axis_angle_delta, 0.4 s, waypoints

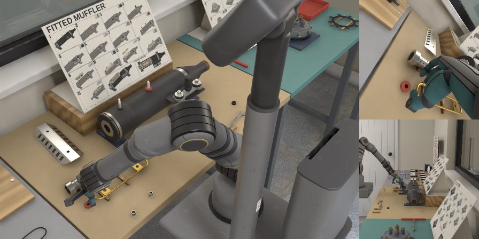R 394 248 853, 0 -1 -100, 94 -34 0, 22, tips 13 15 90, 14 62 91, 5 37 62. Base. Camera -328 648 1828, 51 -55 -66, -74 -68 0

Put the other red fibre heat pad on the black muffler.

position: 0.0 0.3 -0.5; rotation: 0.87 -0.17 -0.46 0.6; gripper: 2.0; thumb: 0.1 0.1 0.0; index: 0.0 0.1 0.0; middle: 0.0 0.0 0.0
base: 0.0 0.0 0.0
